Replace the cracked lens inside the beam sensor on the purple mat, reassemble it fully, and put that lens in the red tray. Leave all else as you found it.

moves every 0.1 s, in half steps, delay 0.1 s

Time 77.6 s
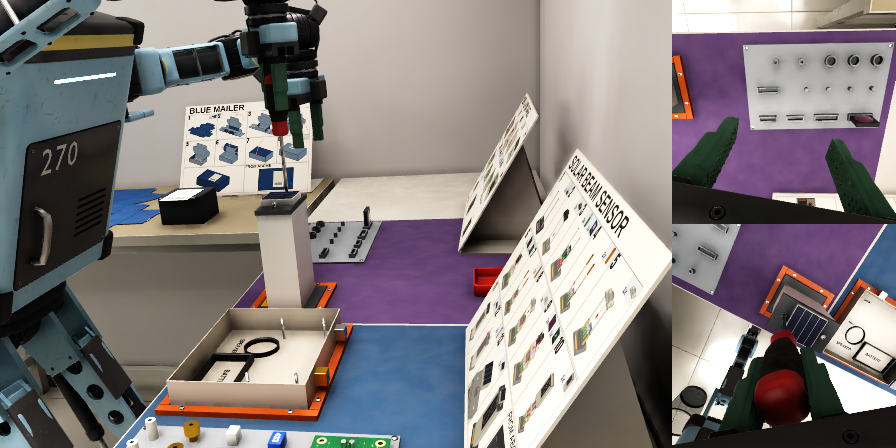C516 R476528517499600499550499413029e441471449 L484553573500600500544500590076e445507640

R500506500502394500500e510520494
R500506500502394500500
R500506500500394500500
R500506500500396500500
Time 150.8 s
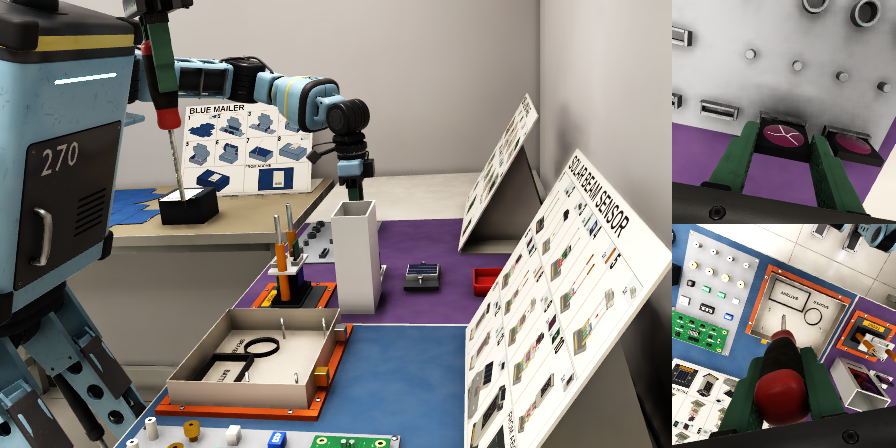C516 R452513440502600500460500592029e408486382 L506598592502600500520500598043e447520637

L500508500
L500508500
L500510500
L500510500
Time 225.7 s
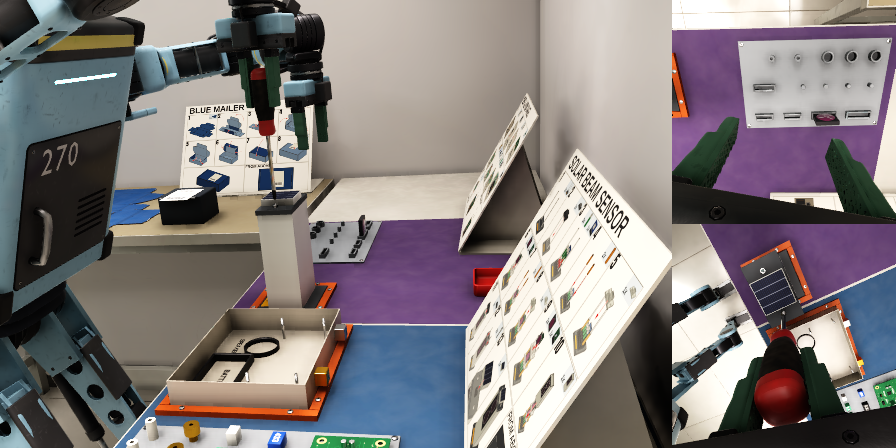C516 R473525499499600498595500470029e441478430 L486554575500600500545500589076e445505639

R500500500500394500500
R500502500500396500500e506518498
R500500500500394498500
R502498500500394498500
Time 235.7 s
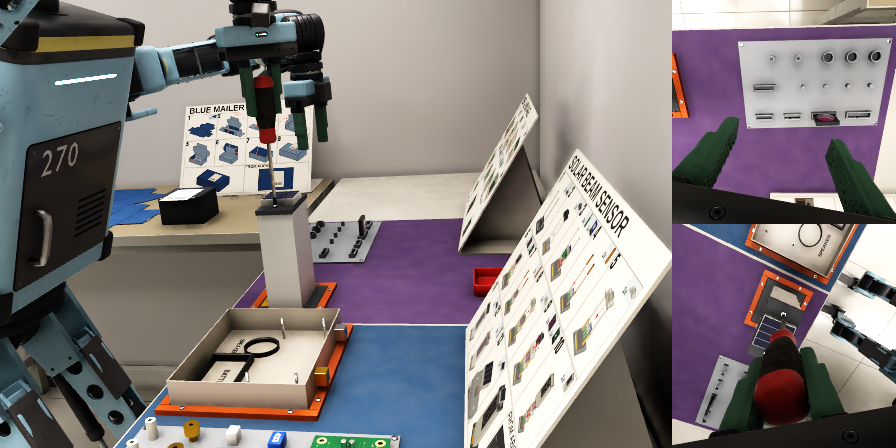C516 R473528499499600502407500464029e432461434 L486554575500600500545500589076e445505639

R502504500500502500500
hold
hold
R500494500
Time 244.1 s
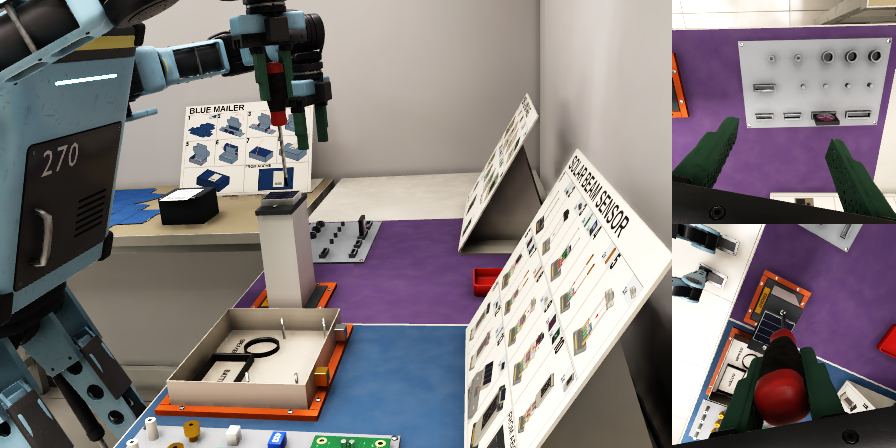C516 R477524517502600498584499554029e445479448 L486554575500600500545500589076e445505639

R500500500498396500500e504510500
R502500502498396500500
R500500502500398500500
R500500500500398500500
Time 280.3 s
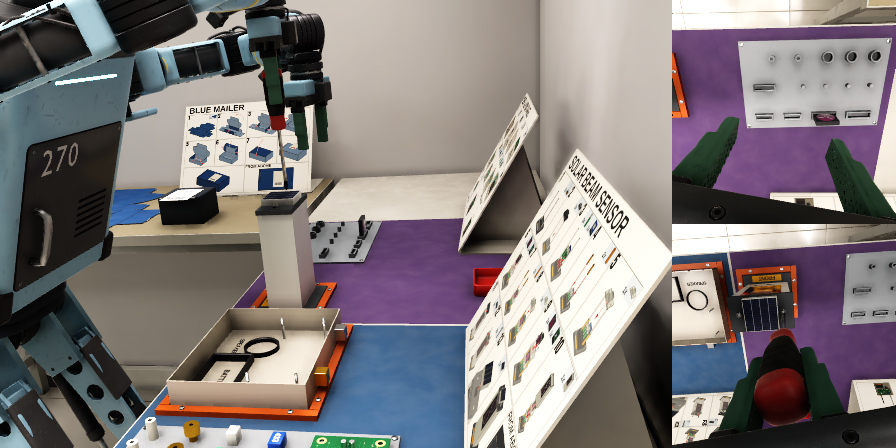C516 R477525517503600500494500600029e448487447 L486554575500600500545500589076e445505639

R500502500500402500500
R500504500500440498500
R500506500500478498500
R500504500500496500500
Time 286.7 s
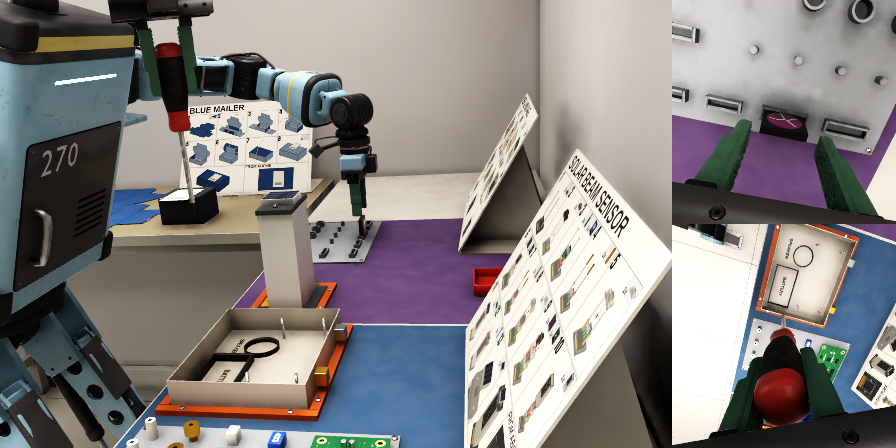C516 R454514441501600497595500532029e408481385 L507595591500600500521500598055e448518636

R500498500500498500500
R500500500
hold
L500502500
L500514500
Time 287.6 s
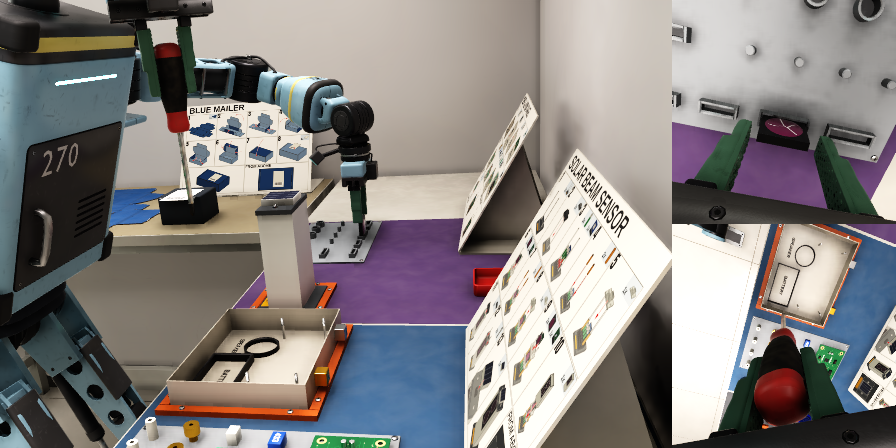C516 R454514441501600497594500533029e408481384 L507600591500600500521500598055e449520636

L500514500
hold
hold
L500500500502498500495
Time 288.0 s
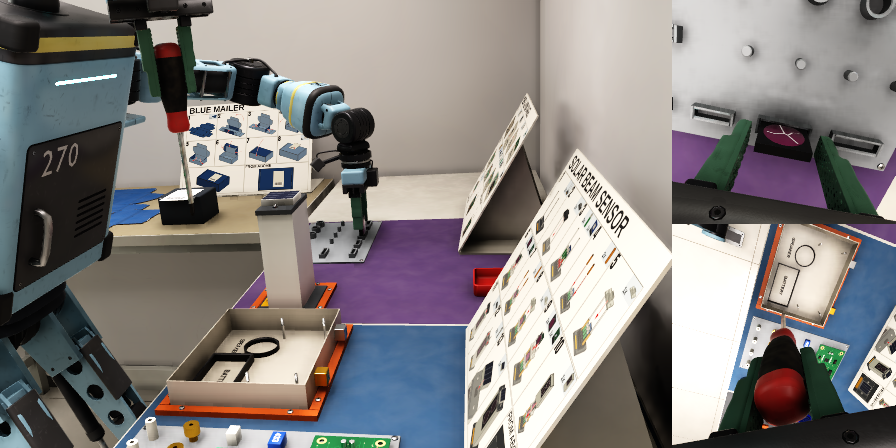C516 R454514441501600497594500533029e408481384 L507603591500600500521500598055e449521635

hold
L500500500500500500495
hold
L500500500500500500495
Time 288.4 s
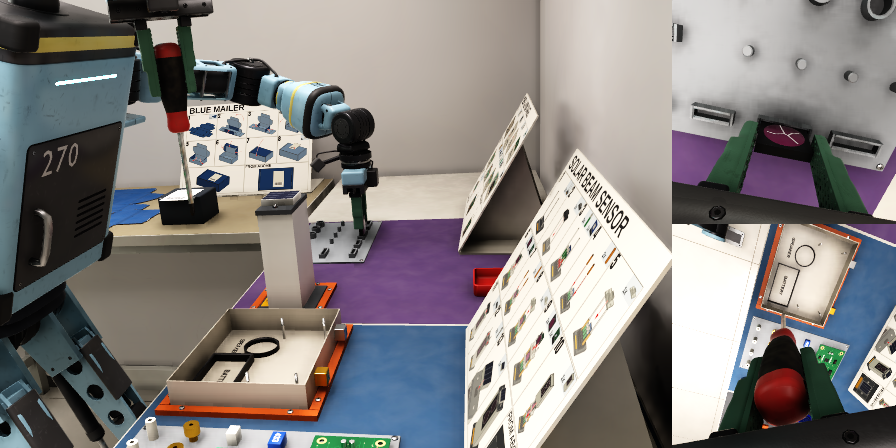C516 R454514441501600497594500533029e408481384 L507603591500600500520500598045e449521635

hold
hold
hold
L500488500500500500495
L500474500
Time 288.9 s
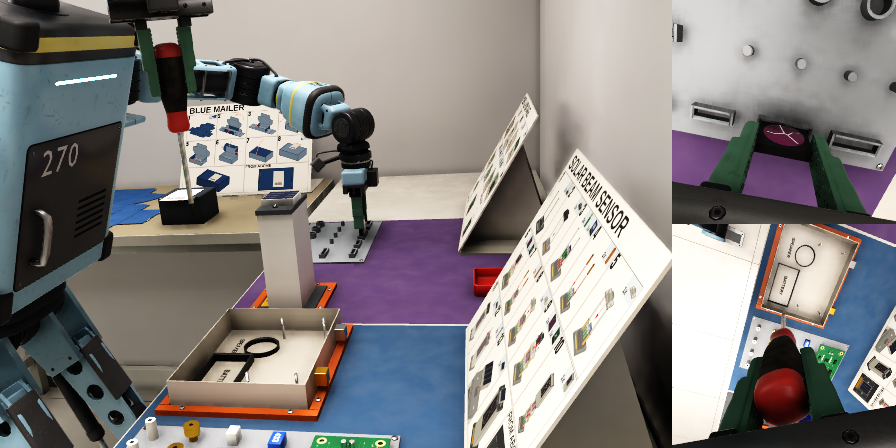C516 R454514441501600497594500533029e408481384 L507603591500600500520500598044e449521635

L498454500e494476508
L498438500
L500434500
L500440500
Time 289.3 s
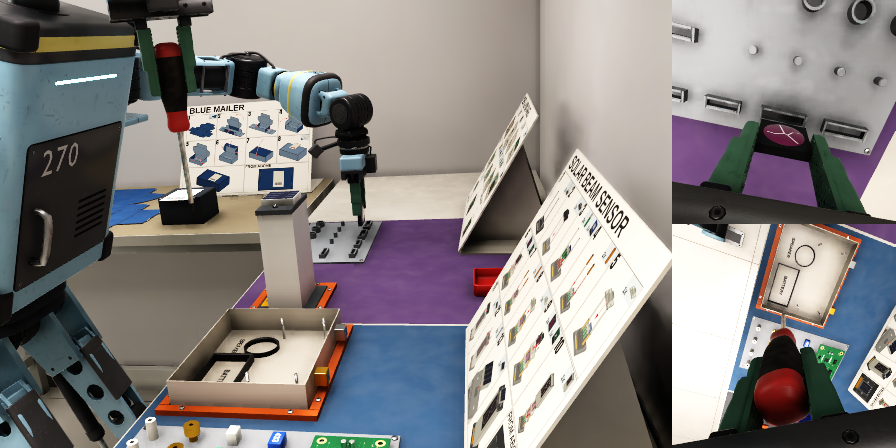C516 R454514441501600497594500533029e408481384 L507593591500600500520500598043e448517636

L500456500
L500472500
L498488500
L500496500
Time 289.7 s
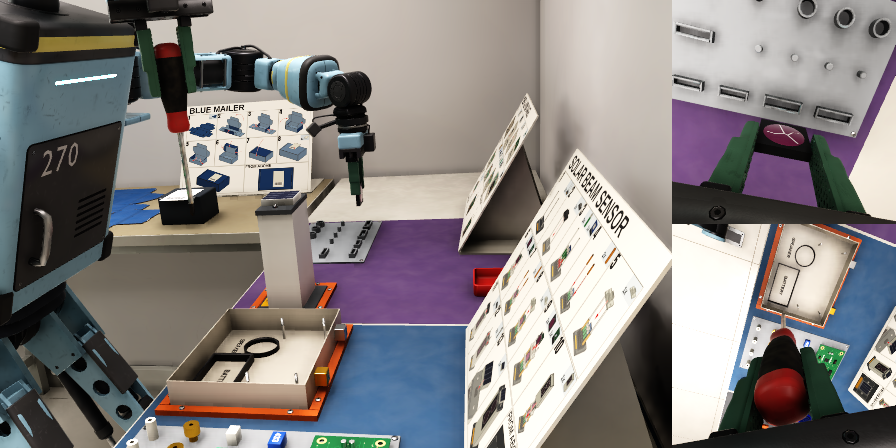C516 R454514441501600497594500533029e408481384 L507584591500600501520500598043e447514638

hold
hold
B501500499
B509500491
B524499477
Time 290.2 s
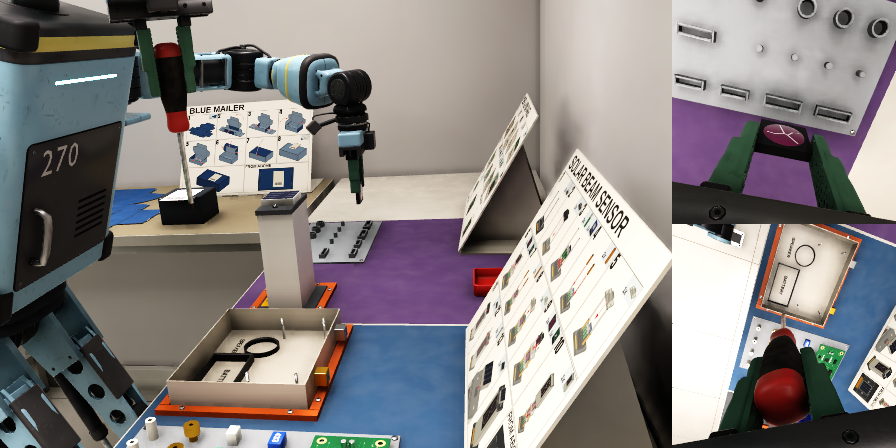C516 R454514440501600497594500533029e408481384 L507582591500600501521500598043e447514638

L506502498500500500500 B539497463
B547496456
R509504495 B548496456
B539497463
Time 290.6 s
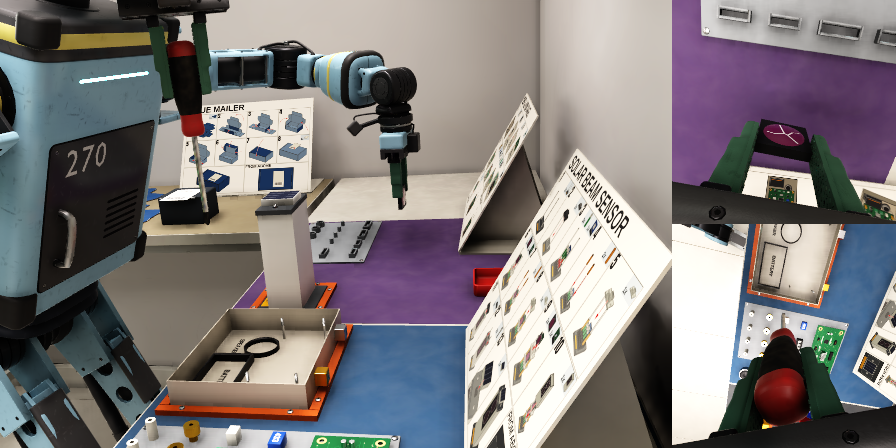C516 R462514426500600497598500522029e409481377 L532583569500600500532500595043e473514625

B525498476
hold
hold
hold
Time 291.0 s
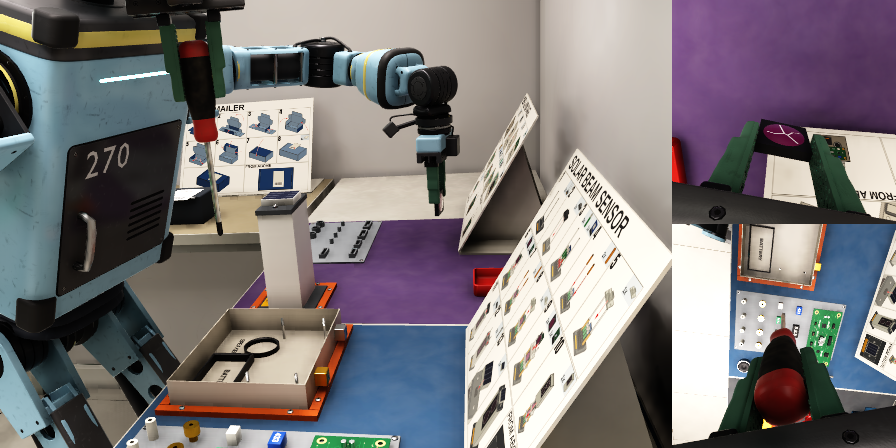C516 R466514417500600497599500516029e410481370 L545583556500600501537499593043e493514613

hold
hold
hold
hold
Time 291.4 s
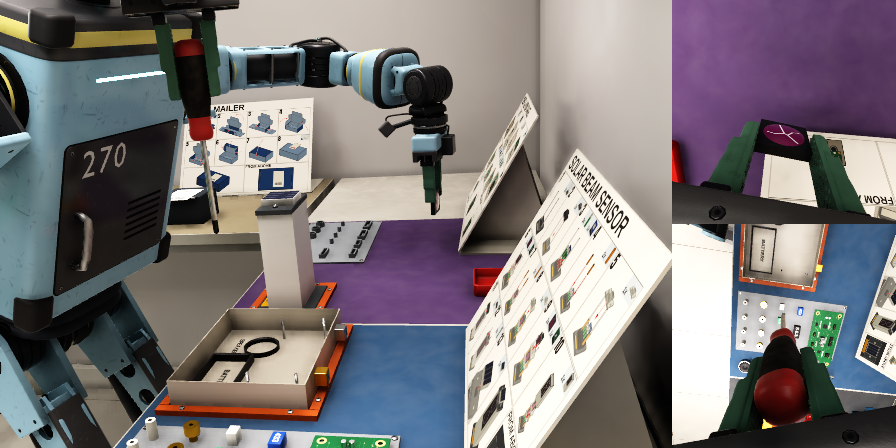C516 R465514418500600497599500516029e410481371 L543583558500600500537500593043e492514614

hold
hold
hold
L504490491498498492500
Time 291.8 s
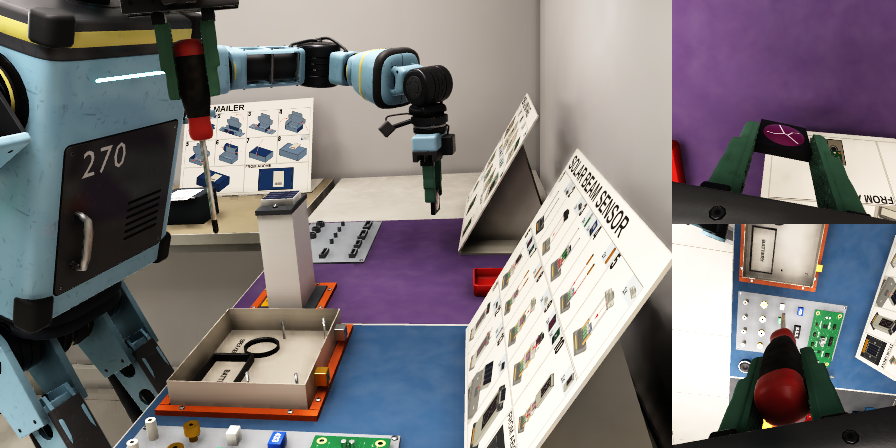C516 R465514418500600497599500516029e410481371 L543583558500600500537500593043e492514614

L510480479496496484500
L519484450496494480500
L528496424495492477500
L534510406495494477500
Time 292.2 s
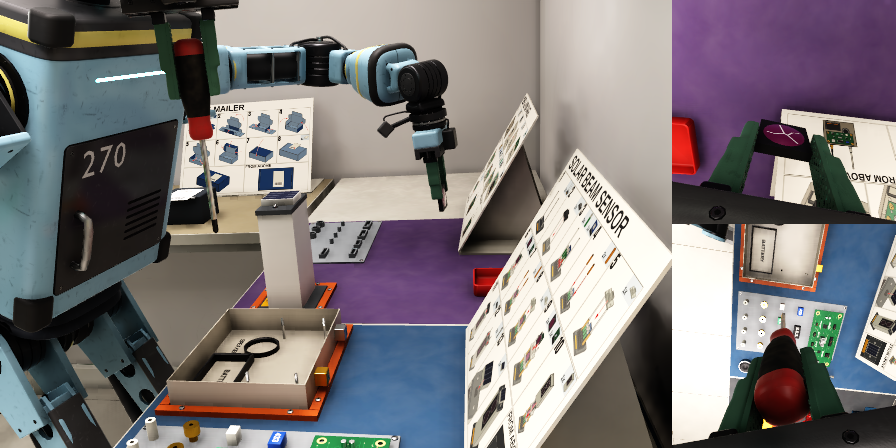C516 R464514419500600497599500516029e410481371 L546580550512599498533498594043e493514613

L535516402493494479500
L533522402494494481500e537512436
L532526405494494481500e535514430
L532528405493494479500e531520427
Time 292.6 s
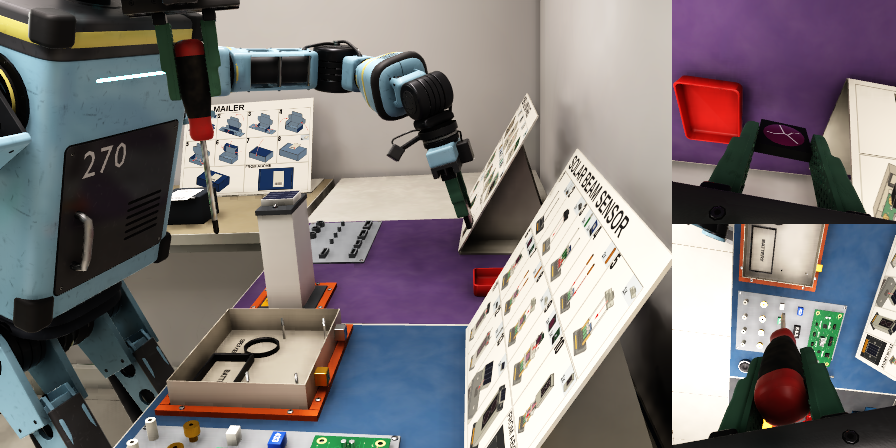C516 R465514418500600497599500516029e410481371 L553584528527596494528498596043e501517600

L533532409493494479500
L530538417493494477500
L525542431492494475500
L517536457494496481500
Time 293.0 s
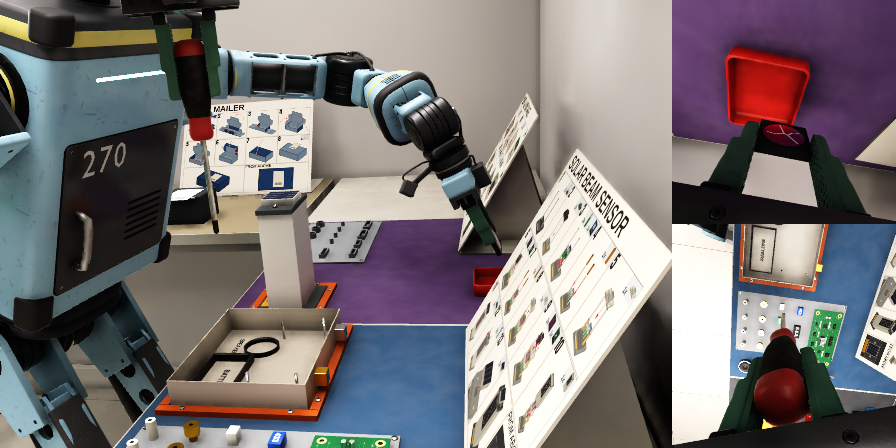C516 R465514418500600497599500516029e410481371 L560592509542590491523498597043e507522584

L509528484495498489500
L503516497496498493500
hold
L500500500500500500500
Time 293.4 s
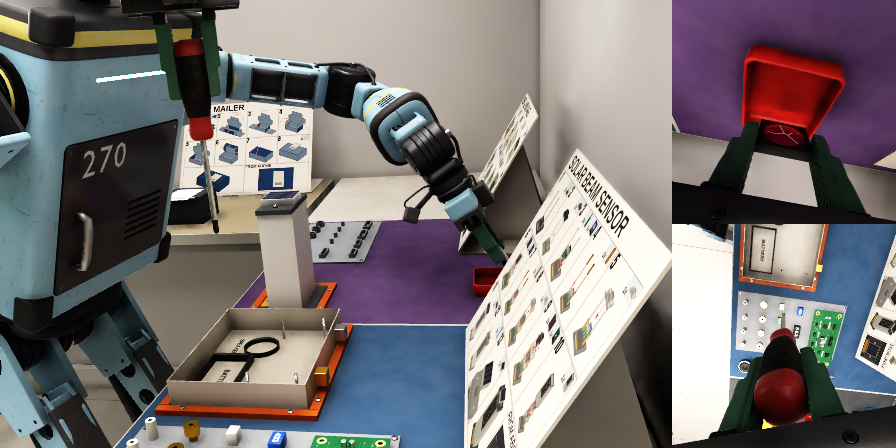C516 R465514418500600497599500516029e410481371 L562596505550586489521500598043e507527580

L500500500
L500502500
L505510497
L510520491500502502500
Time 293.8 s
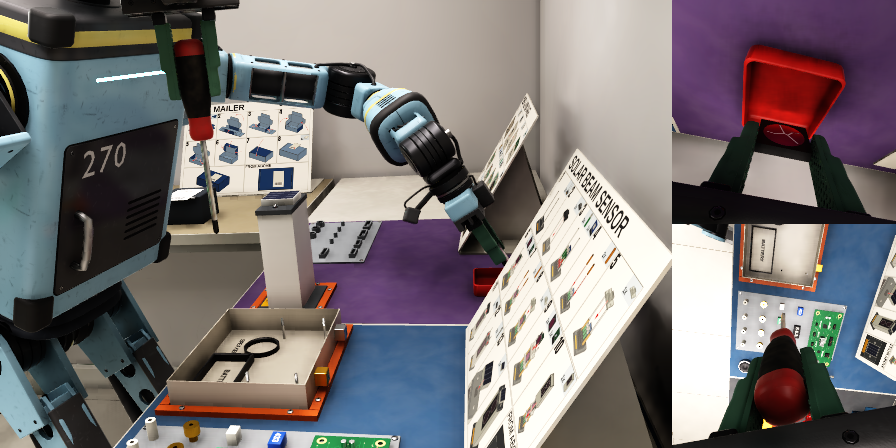C516 R465514418500600497599500516029e410481371 L562597505550586489521500598043e507527580

L507526494
L502528498
L500522500
L500514500500500498511e501500496
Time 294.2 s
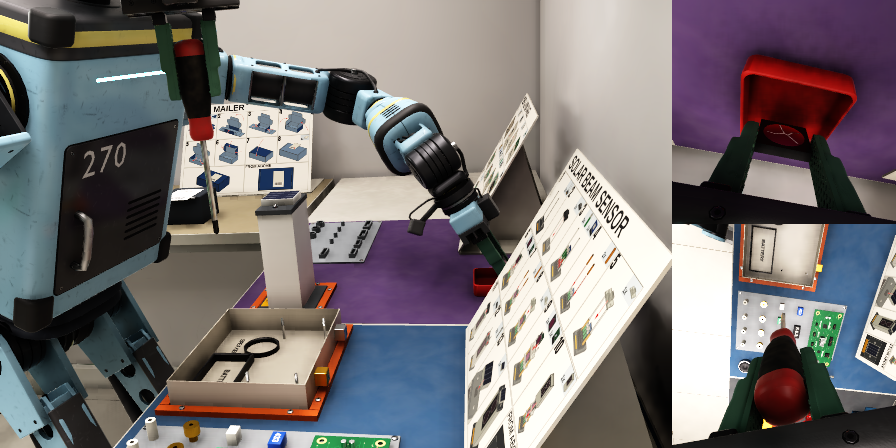C516 R465514418500600497599500516029e410481371 L563603504549587489522500597043e507530577

hold
L500502500
hold
hold
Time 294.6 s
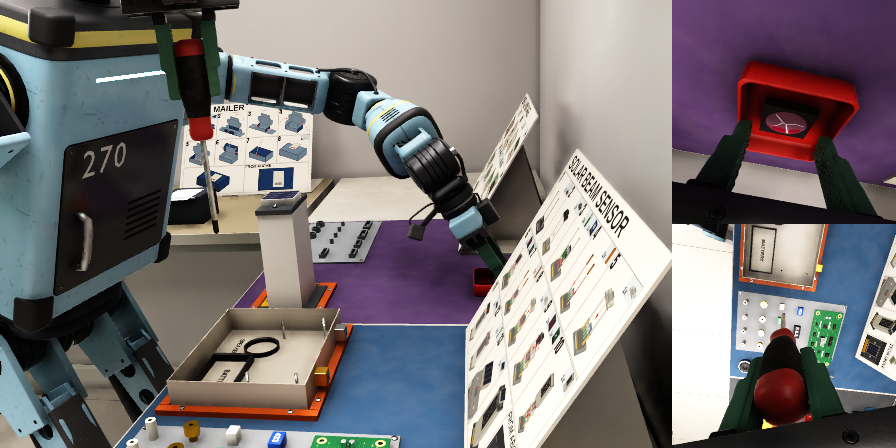C516 R465514418500600497599500516029e410481371 L563604504549586489522500598054e507530576

hold
R512504508508490492500 L500484500
R524510515516480482500 L500466500
R538516522519478477500 L500454500
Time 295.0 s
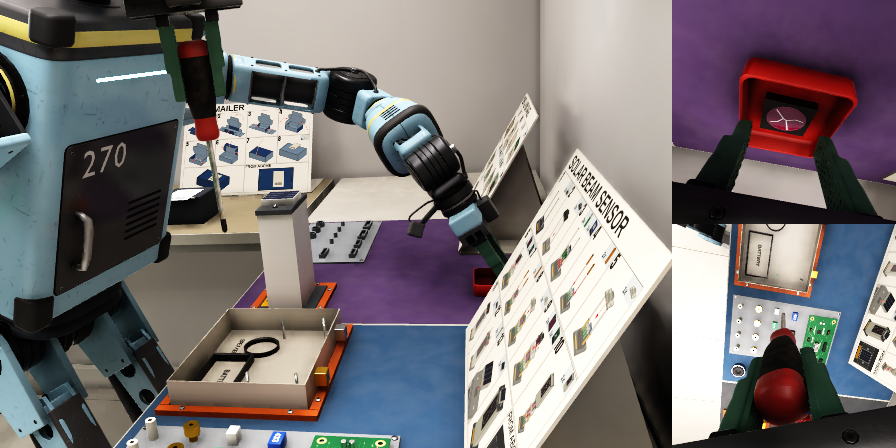C516 R467515420505600501598495521029e409482370 L563601504549586489522500597054e507529577

R554522531519478477500 L498454500500502502500
R568528538519476477500 L498464498503514505500
R577534542517476476500 L494476493507526511500
R582536545517478474500e532532505 L491480490509532512500
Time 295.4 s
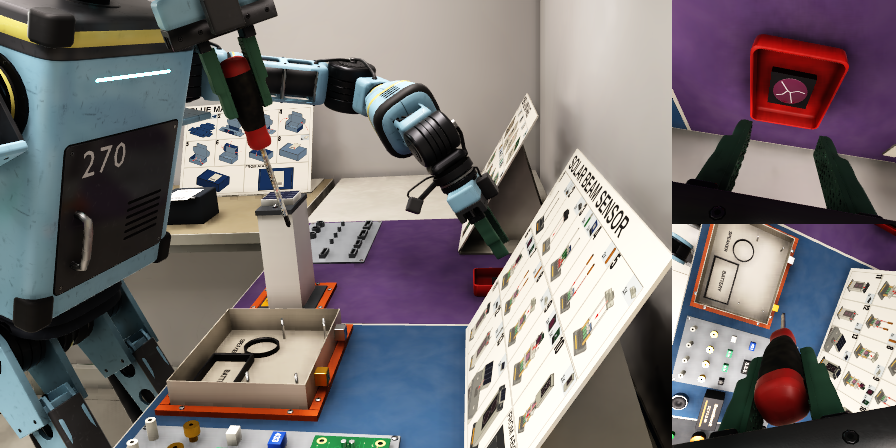C516 R479520427521596518590474536029e411489369 L562593503546588487530499596054e508525579

R582536547517480474500e535532509 L489474486507534511500
R582534545516480472500e533534509 L484470483507534511500
R578530544514480470500 L481464480505534511500
R570530537514480470500 L478466476504536509500
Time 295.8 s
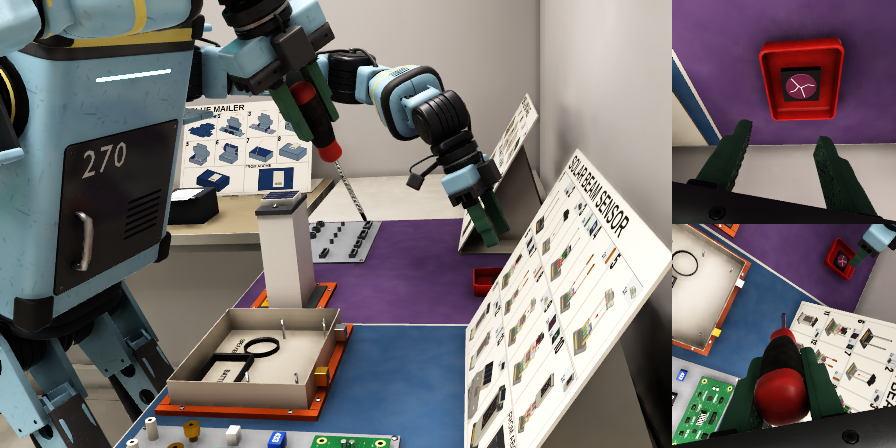C516 R497528436535588533576453545029e419496371 L560586500535592481553497585054e508521579

R561524533514480470500 L478460474504536509500
R545514525511482469500 L475454471502534510500e506474488
R528506516509484469500 L472452467500534508497e505474487
R512502508506490480500 L470452466500536508500e505480485
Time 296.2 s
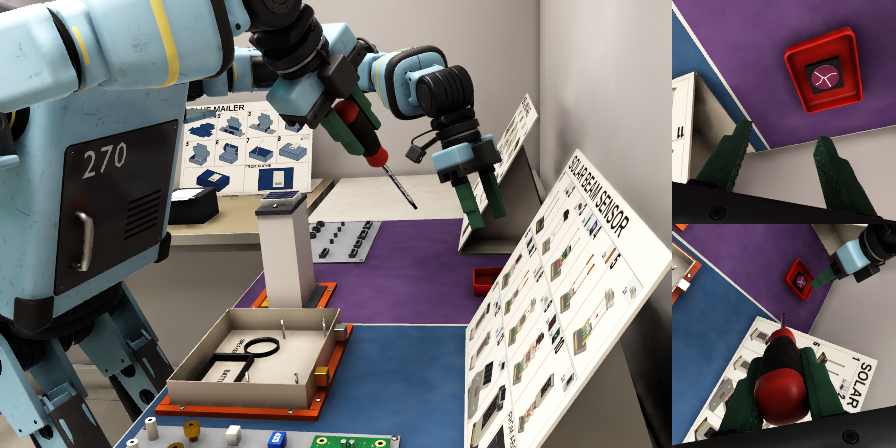C516 R509533443548575546556434550029e423505372 L555577494523594475574500567054e509516577

L469448464500536508500
L469448464499536506500
L469446462497536507500
R500500500 L469446462495534507500
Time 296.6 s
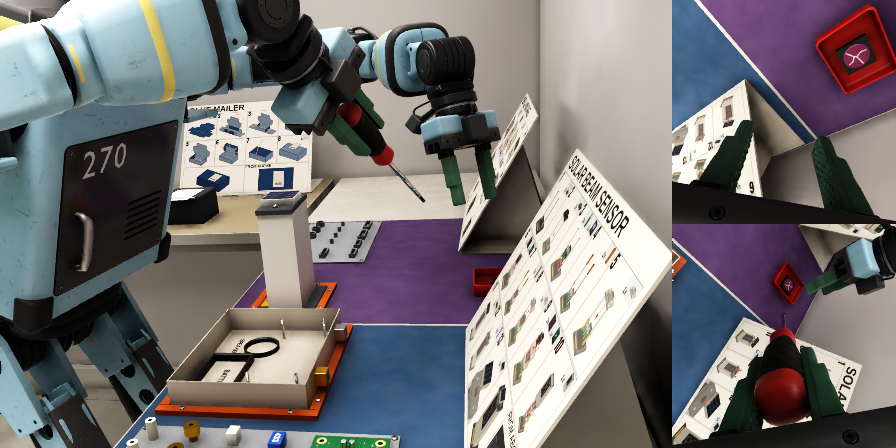C516 R510533444551571549550430551029e422508371 L549567487512595470588504547051e510512573

L466446460495534505500
L466446460495536505500
L466446459493536506500
L466448460491534504500e502482471
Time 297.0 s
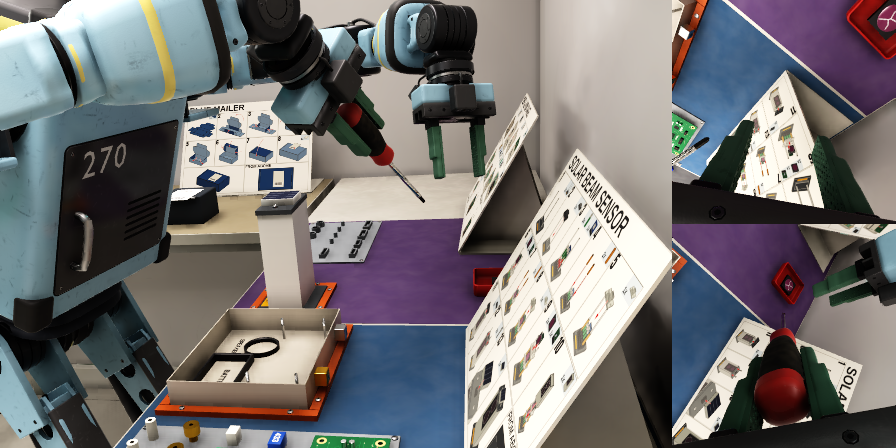C516 R510533444551571549550430551029e422508371 L541553477497594465598510518051e511509568

L466450460491534504500e500482471
L467452462491534504500e499486469
R500500500 L467454462488534503500
L469454464488534503500
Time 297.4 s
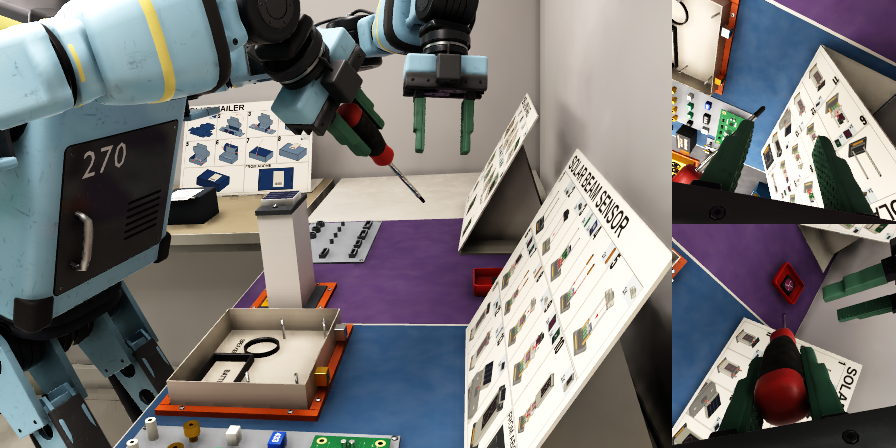C516 R510533444551571549550430551029e422508371 L533543469485591461599513492051e511505561

L470460466488534503500
L472464467486534503500
L473468469484532502500
L475472473484532502500
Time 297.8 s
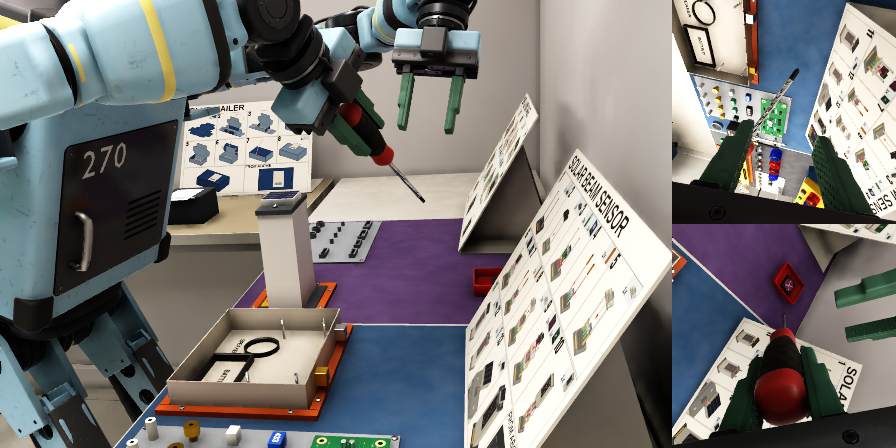C516 R510533444551571549550430551029e422508371 L527533461472586457593512465051e510504554

L476476477484532502500
R500500500502500500500 L478480476482532502500
L481486480482530502500
L484494485482530500500
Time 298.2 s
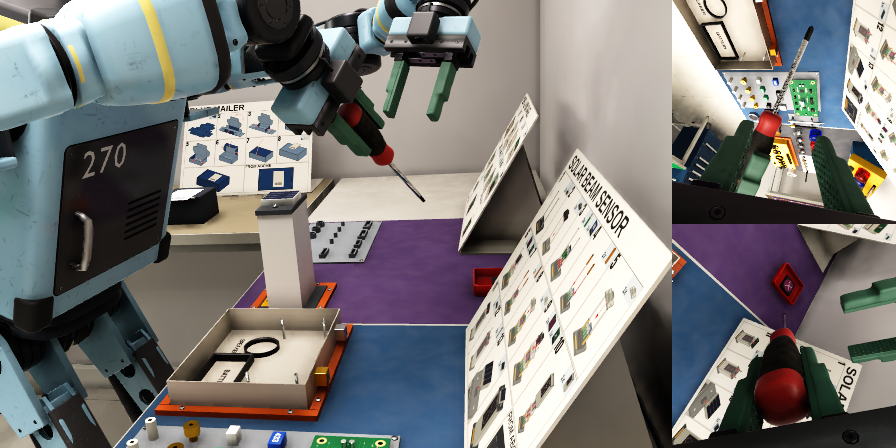C516 R510533444551571549550430550029e422508371 L522528456461580454581507442051e510505548

L485498489482528500500
L487506489488518501500e498508492
L490514490
R500498500 L494510493
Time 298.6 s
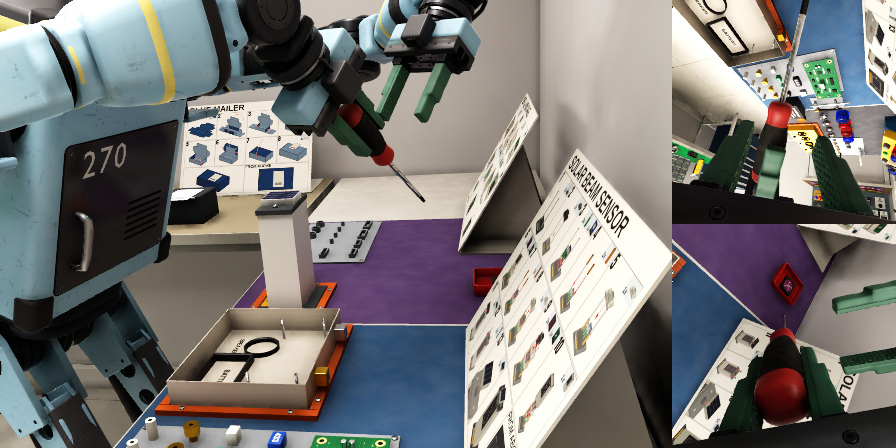C516 R510533444551571549550429550029e422508371 L519528454453575453571500429051e509508544

L498504498500500500500
hold
hold
L490506494498500502500
L479514488
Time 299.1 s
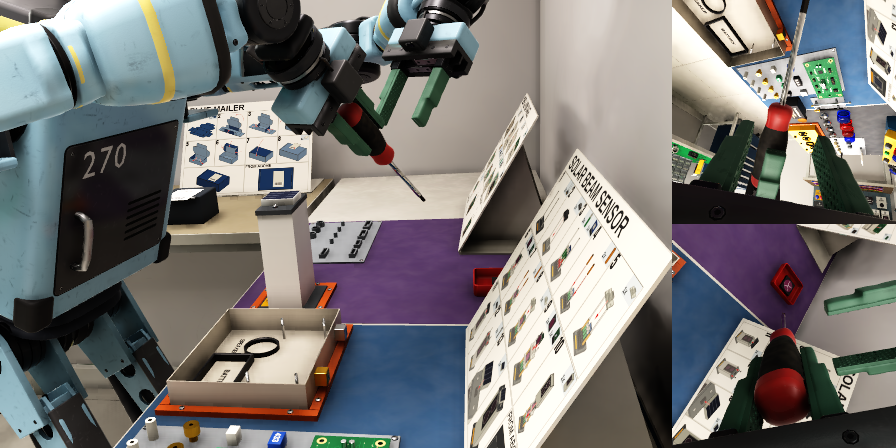C516 R510533444551571549550429550029e422508371 L518530453453575453571500429051e509509544

L473522481498498502500
L475528479
L479530480
L484524483
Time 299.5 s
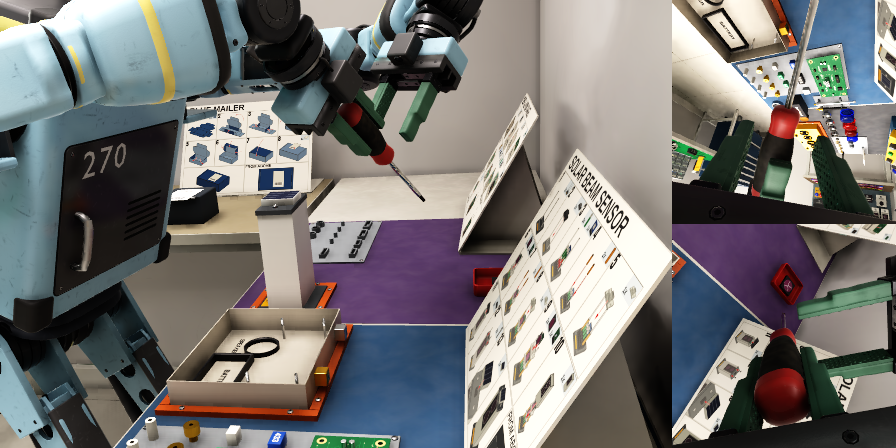C516 R510533444551571549550429550029e422508371 L513534449452573452571501430051e509512544

L489518488
L492512494
L497506497
hold
